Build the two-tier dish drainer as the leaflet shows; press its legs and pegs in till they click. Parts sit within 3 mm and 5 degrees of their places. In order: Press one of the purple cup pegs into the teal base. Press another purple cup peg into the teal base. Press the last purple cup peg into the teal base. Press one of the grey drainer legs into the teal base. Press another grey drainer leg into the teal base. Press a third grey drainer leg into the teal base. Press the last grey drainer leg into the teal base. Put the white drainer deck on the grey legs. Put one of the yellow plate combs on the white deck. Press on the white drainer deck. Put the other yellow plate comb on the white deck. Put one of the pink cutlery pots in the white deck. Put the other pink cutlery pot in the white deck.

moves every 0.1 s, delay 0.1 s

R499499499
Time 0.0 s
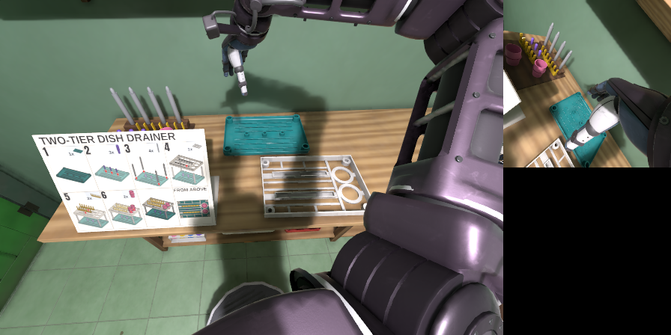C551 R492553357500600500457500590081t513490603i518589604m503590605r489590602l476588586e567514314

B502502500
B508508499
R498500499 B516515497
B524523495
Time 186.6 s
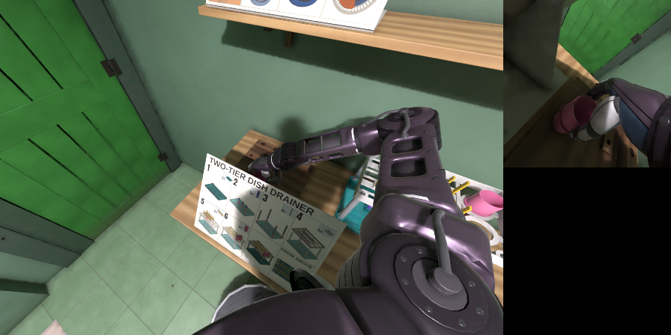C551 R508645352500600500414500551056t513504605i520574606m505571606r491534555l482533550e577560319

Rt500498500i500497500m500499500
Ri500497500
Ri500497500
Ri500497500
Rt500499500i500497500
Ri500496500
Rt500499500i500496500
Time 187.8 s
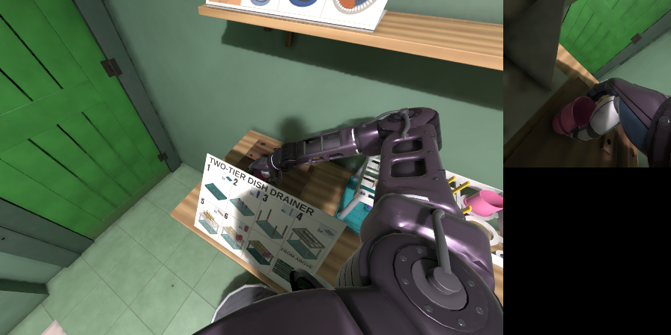C551 R508645352500600500414500551051t513504605i520568605m505568605r491534554l482533549e577561319

R499490499r500500498l501500498
R500481501500501500500i499492499m500493499r500500498
R501472504500502500500r500500498l500500498
R503462506500506500500
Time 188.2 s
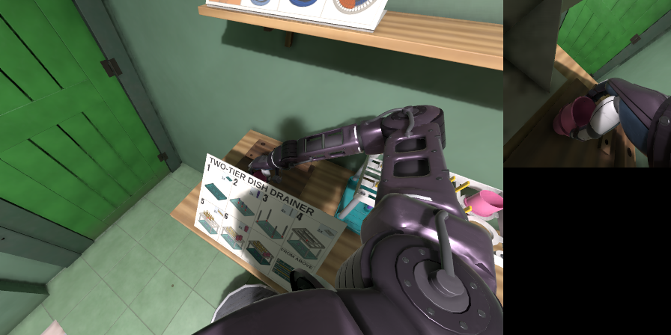C551 R509640352500600500414500551051t512504605i520567605m505567605r492534551l483533546e579557318

R503452507500511500500r500500498l500500498
R502444505500515500500
R499440501500517500500e513480489
R493441493500518500500r500501498l500501499
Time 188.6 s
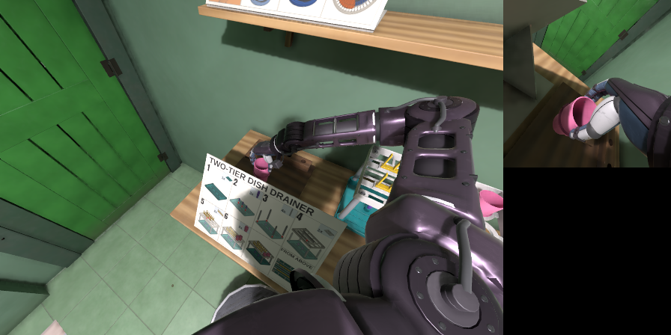C551 R510624355500600500421500562050t512504605i520566605m505567605r492534549l482533545e583552315

R486443484500519500500
R481445477500519499500
R479445475500519499500
R481447480500518499500
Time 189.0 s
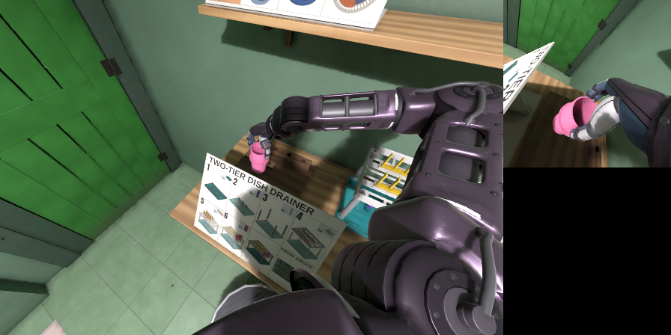C551 R506602350500600500439500579050t512504605i520566605m505567605r492535548l482534544e584545313

R487450488500516500500
R496457499500513500500e490478502
R507468509500511500500e499480496
R515482515500509500500e504488493
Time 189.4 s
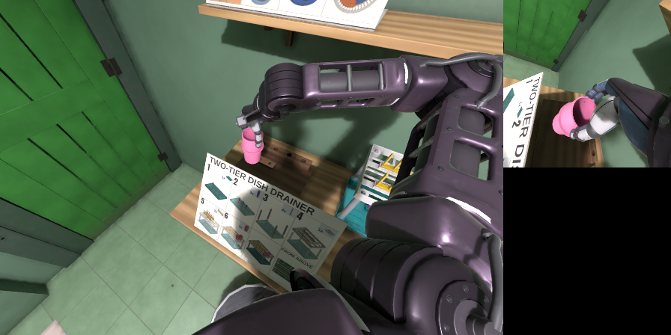C551 R502582345500600500458499591050t512504605i520566605m505567605r492535548l482534544e580536316

R518498517500507500500e508499493
R514509514500504499500
R507512508500502499500
R502510502
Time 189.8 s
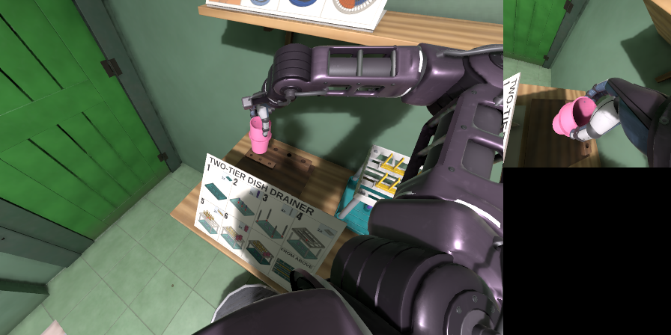C551 R507580352500600500467500594050t512504605i520566605m505567605r492535548l482534544e582534314

R500506499
hold
hold
R499499499
